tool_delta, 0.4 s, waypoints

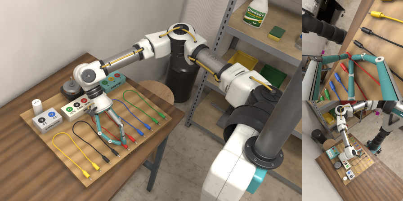R 9 956 636, 52 71 -47, -53 70 48, 10, tips 0 -21 199, 7 -1 196, -7 -1 196. Camera 1807, 10 74 67, 99 -13 0

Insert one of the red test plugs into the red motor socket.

R498479437467500490506t500499500i482498493m517498493
